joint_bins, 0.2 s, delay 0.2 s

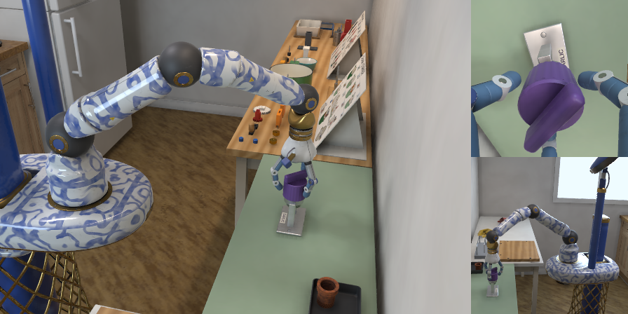R joints 4 50 33 74 -28 63 -99, 609 145 124, 1 0 -100, -65 76 -1, 70, tips 0 -43 146, 37 22 147, -38 21 146. Torso joints 591. Camera 580 -925 808, -11 86 -49, 99 14 2

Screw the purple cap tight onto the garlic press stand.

131 129 134 129 122 129 97 120 128 129 128 126 126 128 130 127 128 128
